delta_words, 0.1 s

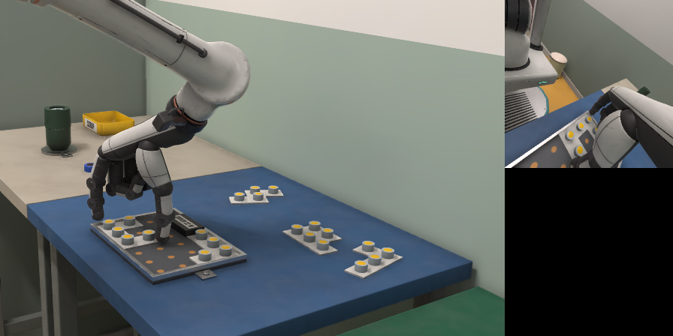R -182 417 1057, -6 100 1, -87 -6 49, 73, tips 21 2 176, 21 131 178, 9 62 103, -14 57 91, -31 56 79. Base. Camera 449, 1 29 96, 100 -4 0

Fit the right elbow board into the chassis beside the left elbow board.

R right 0 open 1t500500500i500499500m499500502r500500501l501500502 B500500500
